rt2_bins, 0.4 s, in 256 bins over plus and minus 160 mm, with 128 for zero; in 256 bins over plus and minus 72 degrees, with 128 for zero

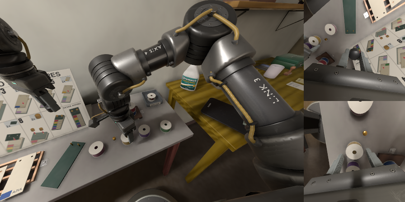R 382 65 51, 0 0 -100, 83 56 0, 67. L 431 299 201, 0 0 -100, 47 88 0, 30. Base. Camera 133 -12 446, 74 -11 -66, -14 -99 0

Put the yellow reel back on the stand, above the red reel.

0 128 128 105 128 128 128 99 128 128 128 128 128 128 203 128 128 128
